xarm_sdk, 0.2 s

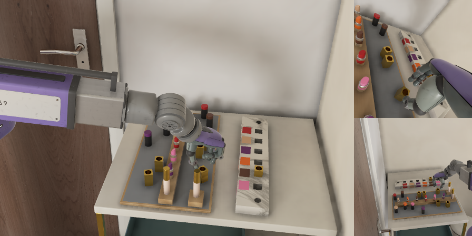R 604 330 892, 0 0 -100, 57 82 0, 32, tips 15 24 122, 24 72 123, 7 71 123, -8 32 78, -18 32 70. Base. Camera 874 -530 1619, -31 77 -55, 93 37 0
arm.set_servo_cartesian([603.9, 330.0, 891.5, -179.9, -0.2, 145.0])
arm.set_gripper_position(295)
arm.move_thumb(14.8, 23.9, 122.2)
arm.move_index(23.8, 71.5, 122.6)
arm.move_middle(6.5, 70.9, 122.9)
arm.move_ring(-8.5, 31.7, 78.1)
arm.move_little(-18.5, 32.4, 70.3)
base.move(0.0, 0.0, 0.0)

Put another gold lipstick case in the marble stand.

arm.set_servo_cartesian([602.9, 329.2, 876.6, -179.9, -0.2, 145.5])
arm.set_gripper_position(220)
arm.move_thumb(14.8, 29.9, 122.2)
arm.move_index(23.8, 68.5, 122.6)
arm.move_middle(6.5, 65.9, 122.9)
arm.move_ring(-8.5, 31.4, 77.0)
arm.move_little(-18.3, 32.6, 70.7)
base.move(0.0, 0.2, 0.0)
